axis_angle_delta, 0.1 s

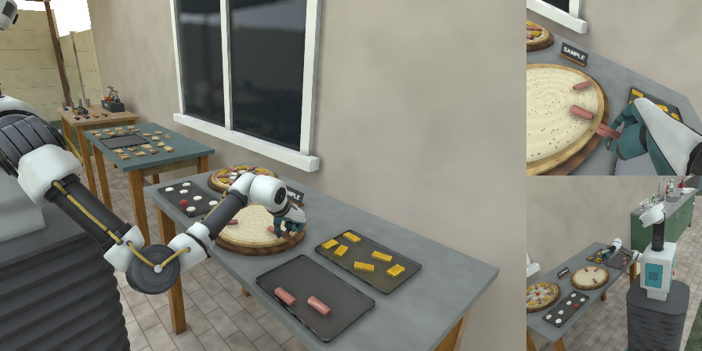R 535 -402 83, 6 25 -97, 98 -21 0, 6, tips 15 32 125, 15 63 125, 6 44 69, -10 41 61, -22 40 55. Base. Camera -121 -905 585, 70 62 -36, 67 -75 0

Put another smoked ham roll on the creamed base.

position: 1.8 5.7 -0.1; rotation: 0.32 0.03 0.95 0.5; gripper: 0.0; thumb: 0.1 0.4 -0.1; index: 0.1 -0.4 -0.1; middle: 0.0 0.0 0.0; ring: 0.0 -0.1 0.0; little: 0.0 0.0 0.0
base: 0.0 0.0 0.0
